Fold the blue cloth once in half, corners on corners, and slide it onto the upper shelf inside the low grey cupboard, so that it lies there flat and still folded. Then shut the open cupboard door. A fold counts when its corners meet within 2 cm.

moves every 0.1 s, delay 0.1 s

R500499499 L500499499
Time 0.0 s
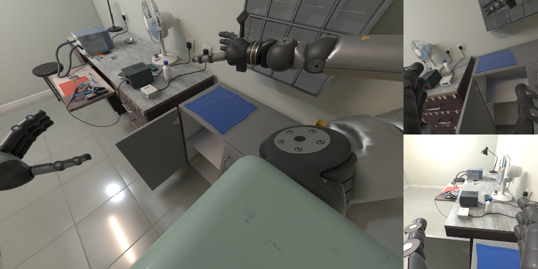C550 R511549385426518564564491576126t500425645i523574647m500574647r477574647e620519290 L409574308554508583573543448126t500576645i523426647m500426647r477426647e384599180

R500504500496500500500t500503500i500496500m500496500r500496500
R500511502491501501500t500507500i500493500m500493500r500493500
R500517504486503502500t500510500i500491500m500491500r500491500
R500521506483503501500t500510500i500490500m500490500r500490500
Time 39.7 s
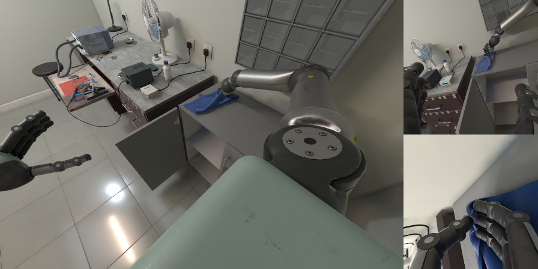C551 R545634460514557581526577442001t500495643i523513646m500513648r477513647e584559350 L409575308554509583573543448126t500576645i523426647m500426647r477426647e385599180

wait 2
Rt500487501m500500498
Rt500485502
Rt500484503
Rt500483502
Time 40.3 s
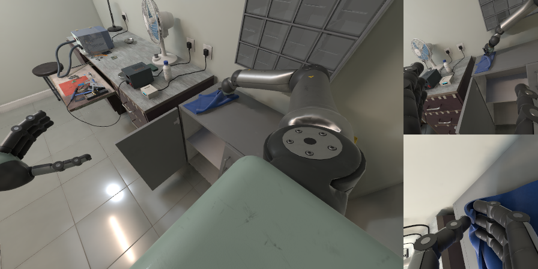C550 R545634460514557581526577442010t500486644i523513646m500513647r477513647e584559350 L409575308555509583573543448126t500576645i523426647m500426647r477426647e385599180

Rt500483501
Rt500483500
Rt500483500
hold
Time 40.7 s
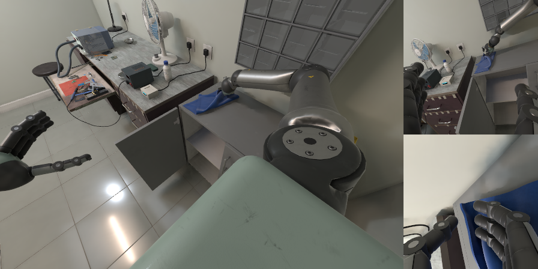C550 R545634460514557581526577442026t500470645i523513646m500513646r477513647e584559350 L409575308555509583573543448126t500576645i523426647m500426647r477426647e385599180

hold
hold
hold
hold
R499499501
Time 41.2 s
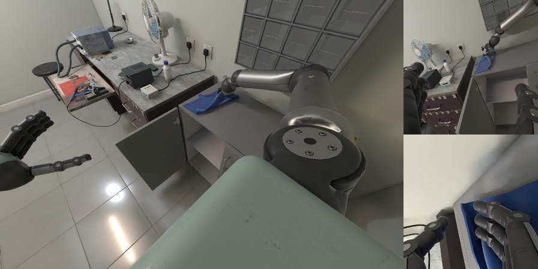C550 R545634460514557581526577442038t500458645i523513646m500513646r477513647e584559350 L409575308555509583573543448126t500576645i523426647m500426647r477426647e385599180

R495500510
R490500520
R485498527
R482494529501501501500
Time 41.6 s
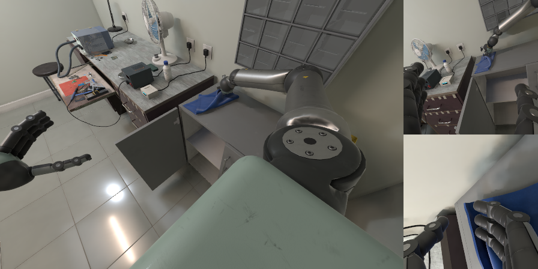C550 R543635467514557581526577442038t500458645i523513646m500513646r477513647e575562354 L409575308554509583573543448126t500576645i523426647m500426647r477426647e385599180

R480483521502502504500
R480473510504503507500
R479469498505504511500
R476472488504505513500
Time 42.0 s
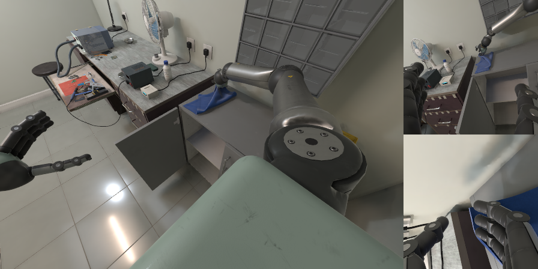C551 R535629475513555582520580443038t500458645i523513646m500513646r477513647e570562356 L409575308554509583573543448126t500576645i523426647m500426647r477426647e385599179

R475477481502506514500
R473482477501507516500
R474485476501507516500
R474485475501506515500
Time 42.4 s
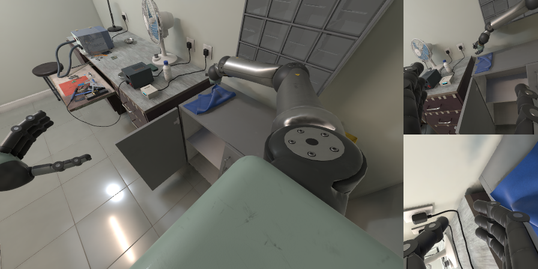C550 R524619468508554584498584446038t500458645i523513646m500513646r477513647e573560355 L409575308554509583573543448126t500576645i523426647m500426647r477426647e385599180

R476485476500506515500
R480488480500505513500
R488493488500503507500
R496497496
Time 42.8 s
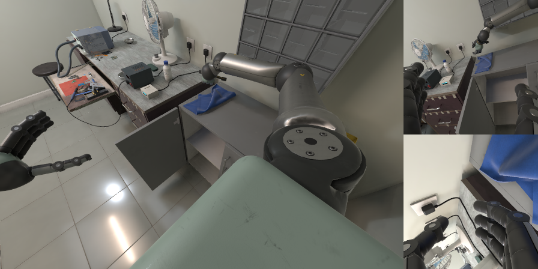C550 R514614459504555584475581448038t500458645i523513646m500513646r477513647e574560354 L409575308555508583573543448126t500576645i523426647m500426647r477426647e385599180

hold
hold
R511503497499500498500
R521508496499500496500
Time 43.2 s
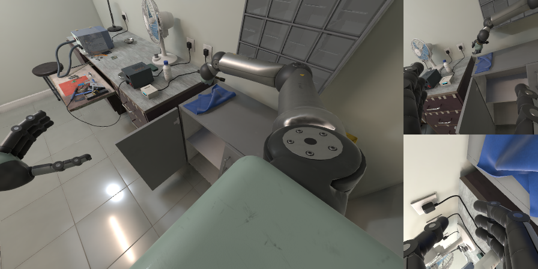C551 R513613458504555583473581448038t500458645i523513646m500513646r477513647e574560354 L409575308555509583573543448126t500576645i523426647m500426647r477426647e385599180

R530512496498499495500
R533514495498498494500
R534515495498498493500
R535516495498499493500
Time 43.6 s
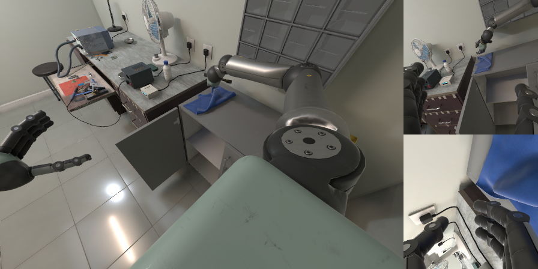C550 R526620456507557582481581445038t500458645i523513646m500513646r477513647e582559351 L409575308555509583573543448126t500576645i523426647m500426647r477426647e385599180

R534516495498499493500
R531517494498498494500
R526521495498499496500
R519524496499500497500
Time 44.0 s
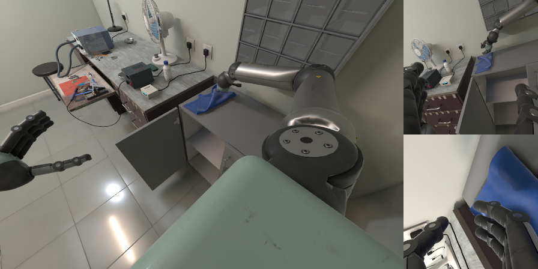C550 R539626455511559580489581442038t500458645i523513646m500513646r477513647e587559348 L409575308555509583573543448126t500576645i523426647m500426647r477426647e385599180

R512523497
R508519496500500500500
R507511493
R508501491
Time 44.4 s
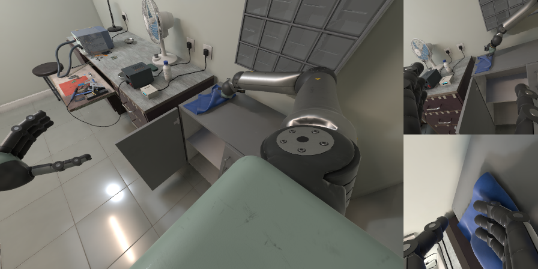C551 R545637454512559580491580441038t500458645i523513646m500513646r477513647e588560347 L409575308555509583573543448126t500576645i523426647m500426647r477426647e385599180

R510499488
R511499487
R511499487
R510497488
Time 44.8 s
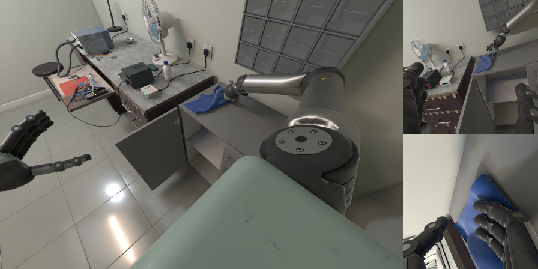C550 R549637450512559580491581441038t500458645i523513646m500513646r477513647e592558345 L409575308555508583573543448126t500576645i523426647m500426647r477426647e385599180

R507490492
R502481496
R494474499
R488471500
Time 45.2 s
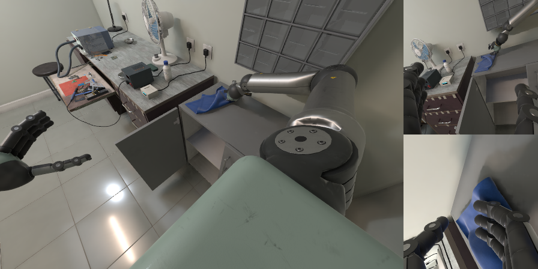C550 R551634446512559580491581441038t500458645i523513646m500513646r477513647e595556342 L409575308555509583573543448126t500576645i523426647m500426647r477426647e384599180

R477472502501501503500
R468477503502502505500
R461481505503503507500
R460485505503503508500e476505515
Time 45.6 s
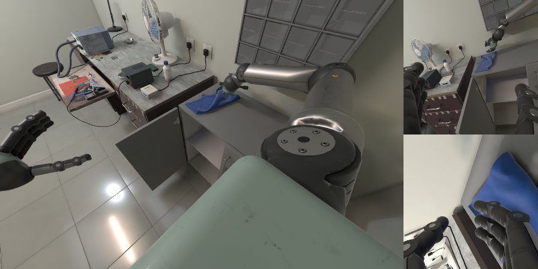C550 R542623448511559580487581443038t500458645i523513646m500513646r477513647e593555344 L409575308554509583573543448126t500576645i523426647m500426647r477426647e384599180

R461487504502503508500
R462486504503503508500
R468490503502503507500
R474491502502502505500
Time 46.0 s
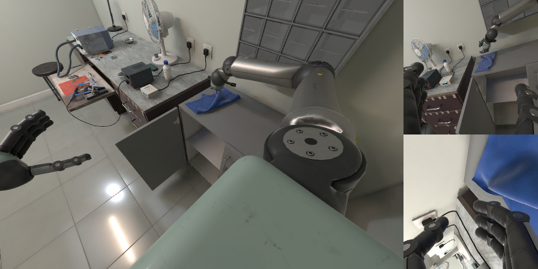C550 R525617450508557582475581447038t500458645i523513646m500513646r477513647e584557350 L409574308554509583573543448126t500576645i523426647m500426647r477426647e385599180

R485494501501501503500
R495497500
hold
hold
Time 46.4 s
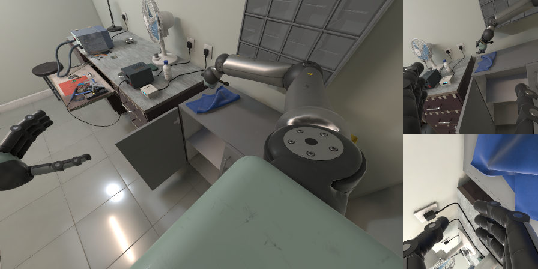C550 R518615451507556583470580448038t500458645i523513646m500513646r477513647e579558352 L409574308554509583573543448126t500576645i523426647m500426647r477426647e385599180

hold
R498496500502501502500
R491488505505504506500
R483477511508508512500
R477467516511513518500e480508508
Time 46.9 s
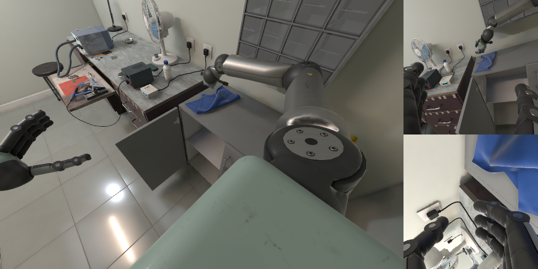C550 R517613453506553584465580452038t500458645i523513646m500513646r477513647e578558353 L409574308554509583573543448126t500576645i523426647m500426647r477426647e385599180

R474460518515517525500e478513508
R475457517516521531500e474516508
R480457514516525537500e471519507
R488464509515530541500e469521507
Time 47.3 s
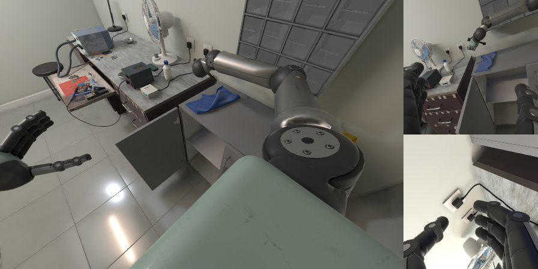C550 R506597461512539591430568480038t500458645i523513646m500513646r477513647e570563356 L409575308555509583573543448126t500576645i523426647m500426647r477426647e385599180

R499476503513533543500e467524503
R508490497510535543500
R514506490506537541500
R517520483503538538500
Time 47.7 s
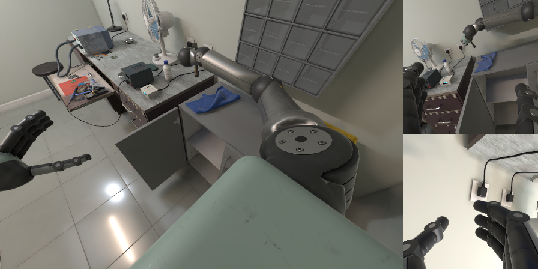C550 R506587463536538585407505537038t500458645i523513646m500513646r477513647e553576357 L409574308554509583573543448126t500576645i523426647m500426647r477426647e385599180

R518530478500537533500
R516534476498534528500
R512533476497529522500
R509527479497523516500
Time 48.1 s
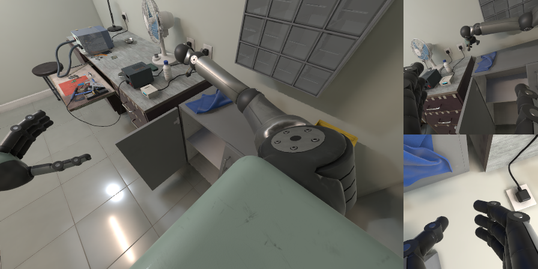C550 R513599455551557564439471574038t500458645i523513646m500513646r477513647e546584355 L409574308554509583573543448126t500576645i523426647m500426647r477426647e385599180

R506519484498515510500
R502509491499507504500
hold
R501498499500501500500
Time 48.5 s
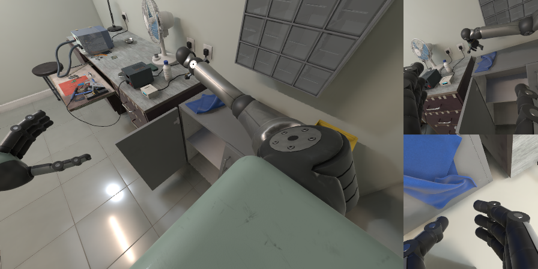C550 R515608448554568550464465587038t500458645i523513646m500513646r477513647e543588353 L409574308554509583573543448126t500576645i523426647m500426647r477426647e385599180

hold
hold
R500498499500500501500
R497497501502501504500
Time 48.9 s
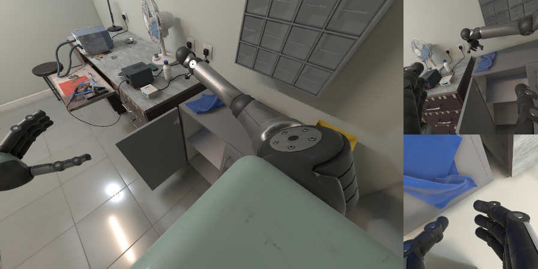C550 R515608448555568549465465587038t500458645i523513646m500513646r477513647e542588353 L409574308554508583573543448126t500576645i523426647m500426647r477426647e385599180

R493494504505504510500
R488489507508508518500
R483485510511513525500
R481482513513517531500
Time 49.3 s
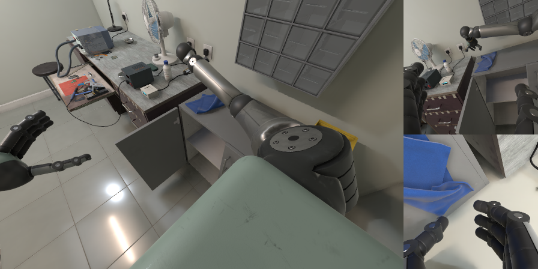C550 R511605451545573551481452586038t500458645i523513646m500513646r477513647e538588353 L409574308554509583573543448126t500576645i523426647m500426647r477426647e385599180

R480479516514521537500
R482477517515526541500
R485477518514530545500
R489479517512534548500
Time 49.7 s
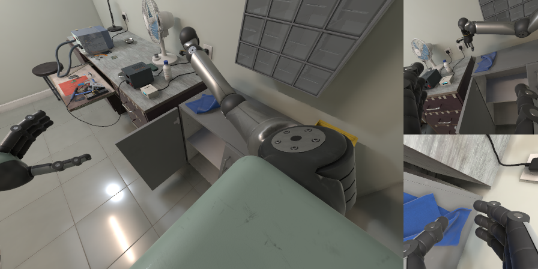C550 R503598457523580555532440573038t500458645i523513646m500513646r477513647e531587353 L409574308554508583573543448126t500576645i523426647m500426647r477426647e385599180

R493485515508538549500
R497493512504541549500
R500502508500543548500
R503510504497544546500
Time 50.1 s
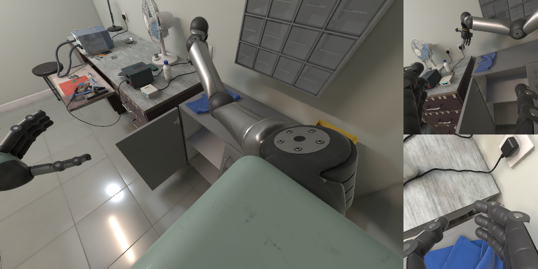C550 R499592465496579561594482529038t500458645i523513646m500513646r477513647e519584352 L409574308554508583573543448126t500576645i523426647m500426647r477426647e385599180

R506517500493542541500e474489495
R507521495490540536500e477484497
R506525490488537531500e480484497
R502527486487533527500e484485498
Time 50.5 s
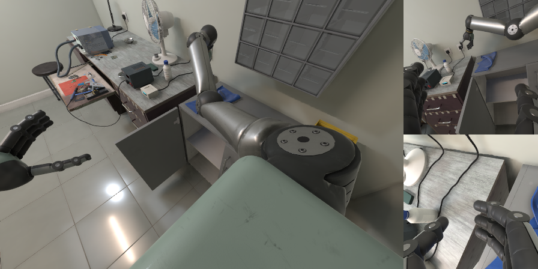C551 R501599465484578561584543467038t500458645i523513646m500513646r477513647e508580349 L409574308554508583573543448126t500576645i523426647m500426647r477426647e385599180

R497527483486528522500e486486498
R493524481486524518500e489487499
R491521480487519514500e491489499
R491517482489515510500e493491499
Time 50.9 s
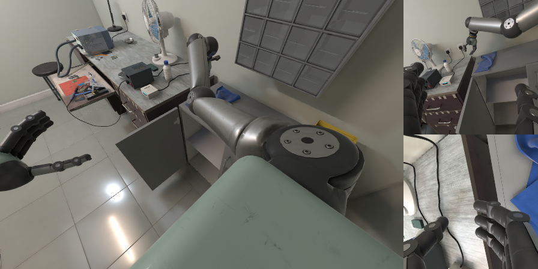C550 R500612458481583552542555428038t500458645i523513646m500513646r477513647e502576348 L409575308554508583573543448126t500576645i523426647m500426647r477426647e385599179

R493511487492510506500e495492500
R496505492496505503500
R499501496498502501500
R501499499
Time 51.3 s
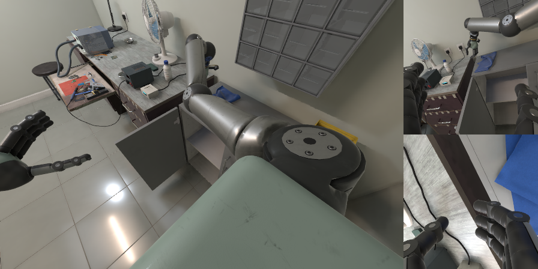C550 R496618453479586546523550416038t500458645i523513646m500513646r477513647e499573347 L409574308555508583573543448126t500576645i523426647m500426647r477426647e385599180

hold
hold
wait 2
R501498499
R503496501501502502500
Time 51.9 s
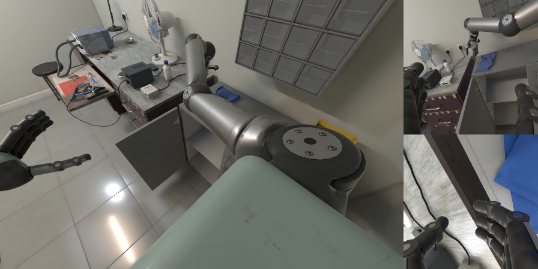C550 R496618453479587545523549416038t500458645i523513646m500513646r477513647e499573348 L409574308555508583573543448126t500576645i523426647m500426647r477426647e385599180

R506493505502506503500
R509490508502509505500e497490501
R511486510503513507500e497485502
R515484513503517508500e497485502
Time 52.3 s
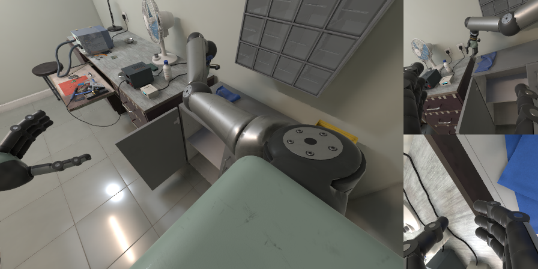C551 R499615456479584550511552416038t500458645i523513646m500513646r477513647e498569348 L409574308555508583573543448126t500576645i523426647m500426647r477426647e385599180

R518485514503521510500e497484502
R520486514503524512500e494478501
R521488511502527513500e493476500
R521492508501528514500e495477500
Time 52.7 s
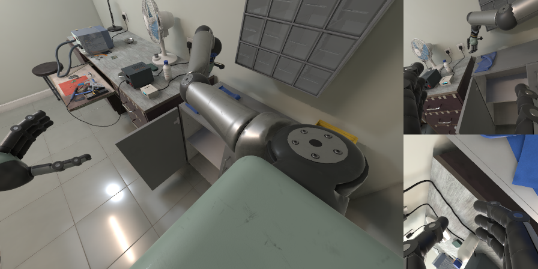C551 R506609462483579558480555419038t500458645i523513646m500513646r477513647e497563348 L409574308555508583573543448126t500576645i523426647m500426647r477426647e385599179

R521497505500531516500e494476499
R517502500498531516500e494476499 L501499499
R513507494496531516500e496476498
R509512489495532516500e495477497
